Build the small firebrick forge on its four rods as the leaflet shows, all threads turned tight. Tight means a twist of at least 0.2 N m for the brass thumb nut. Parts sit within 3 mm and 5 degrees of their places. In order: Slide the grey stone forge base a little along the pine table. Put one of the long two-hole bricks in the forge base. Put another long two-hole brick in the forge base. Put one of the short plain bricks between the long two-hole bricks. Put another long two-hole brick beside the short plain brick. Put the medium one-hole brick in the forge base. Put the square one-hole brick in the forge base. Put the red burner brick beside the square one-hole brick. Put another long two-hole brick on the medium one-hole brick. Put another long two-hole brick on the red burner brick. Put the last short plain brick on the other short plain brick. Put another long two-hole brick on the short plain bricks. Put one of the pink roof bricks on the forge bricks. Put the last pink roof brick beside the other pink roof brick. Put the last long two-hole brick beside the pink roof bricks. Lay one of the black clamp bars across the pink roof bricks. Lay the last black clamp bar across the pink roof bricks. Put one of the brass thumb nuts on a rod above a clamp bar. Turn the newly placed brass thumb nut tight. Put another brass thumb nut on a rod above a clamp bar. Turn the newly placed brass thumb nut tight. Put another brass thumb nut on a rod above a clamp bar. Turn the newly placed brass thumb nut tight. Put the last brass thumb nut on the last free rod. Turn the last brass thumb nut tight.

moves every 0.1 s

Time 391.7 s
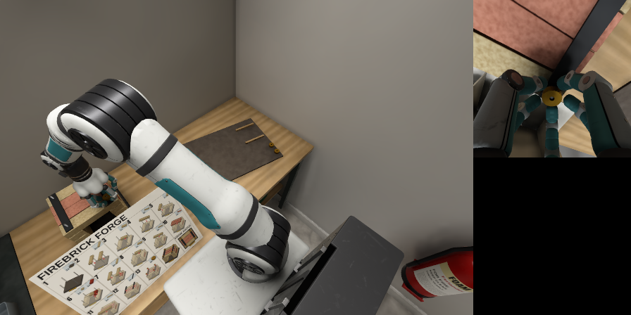C552 R376678344500600500594500534033t500476646i523493646m515520646r485520646l477493646e452554312

R501499500499446500500m501501500
R501499500500446500500
R502499500500446500500m500499501
R502499500500447500500
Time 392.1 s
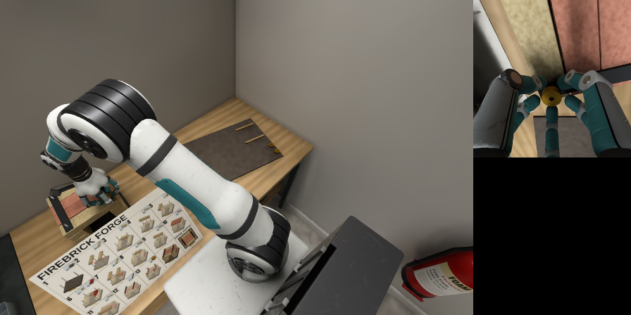C552 R376678344500600500533500595036t500475646i524492647m516521646r484521647l476492647e452554312

R502499500500447500500
R501499500500446500500
R501499500499446500500
R501499500499446500500
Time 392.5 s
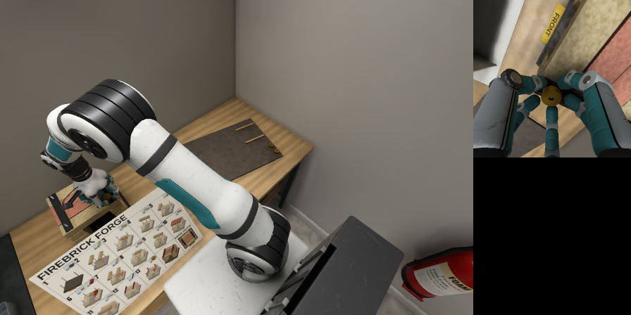C552 R376678344500600500456500590036t500475646i524492647m516521647r484521647l476492647e452554312

R502499500500446500500
R502498500500446500500
R502498500500446500500
R501499500500447500500
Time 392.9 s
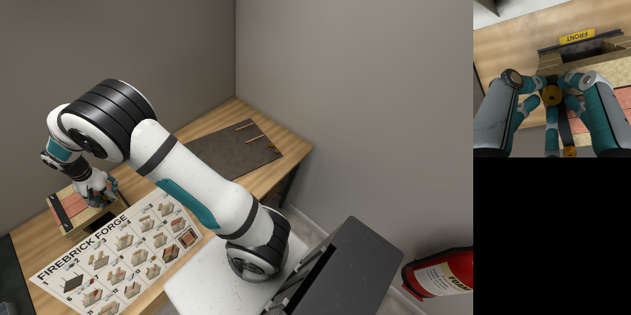C552 R376678344500600500405500531036t500475646i524492647m516521647r484521647l476492647e452554312

R501499500500447500500
R501499500500446500500
R502499500500446500500
R502499500499446500500
